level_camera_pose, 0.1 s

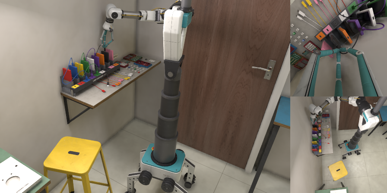R -291 692 1884, -22 97 7, -96 -22 16, 0, tips 0 -2 199, 6 5 202, -6 3 200. Base. Camera 1737, 2 52 85, 100 -4 0
R427673721478597507404478516000t500500500i500500500m500500500 B500500500

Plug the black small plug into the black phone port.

R428676721479598506404478516004t500509497i485489493m513492495
